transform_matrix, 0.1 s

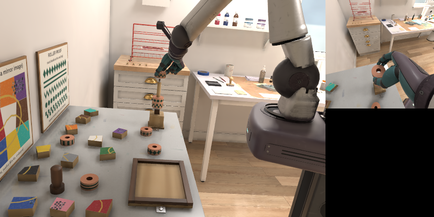R 521 -228 238, 57 -11 -81, -19 -98 0, 40, tips 15 20 124, 23 74 125, 6 75 125, -10 42 56, -22 42 51. Base. Camera 191 792 453, 27 -91 -33, -94 -32 9
matrix: 0.796 -0.190 0.575 0.521 -0.154 -0.982 -0.110 -0.228 0.585 -0.001 -0.811 0.238; gripper: 0.040; thumb: 0.015 0.020 0.124; index: 0.023 0.074 0.125; middle: 0.006 0.075 0.125; ring: -0.010 0.042 0.056; little: -0.022 0.042 0.051
base: 0.000 0.000 0.000

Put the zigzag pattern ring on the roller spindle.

matrix: 0.796 -0.190 0.575 0.522 -0.154 -0.982 -0.110 -0.227 0.585 -0.001 -0.811 0.232; gripper: 0.025; thumb: 0.016 0.036 0.121; index: 0.023 0.066 0.124; middle: 0.006 0.067 0.123; ring: -0.011 0.042 0.056; little: -0.021 0.041 0.051
